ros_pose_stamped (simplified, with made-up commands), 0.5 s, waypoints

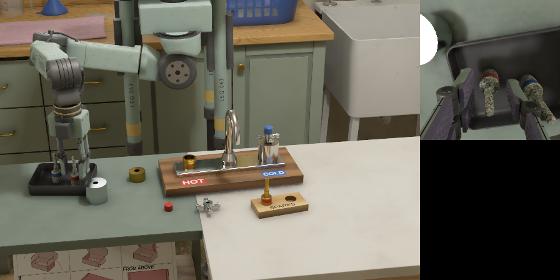R 576 -287 51, 0 0 -100, -31 -95 0, 37. Camera 2087 -123 838, -89 10 -44, 12 99 -2
pose: {position: {x: 0.5764, y: -0.2867, z: 0.0515}, orientation: {x: 0.987, y: -0.159, z: 0.000, w: 0.002}}
gripper: {position: 0.0370}

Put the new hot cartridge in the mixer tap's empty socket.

pose: {position: {x: 0.5910, y: -0.2513, z: 0.1291}, orientation: {x: 0.987, y: -0.159, z: -0.001, w: 0.002}}
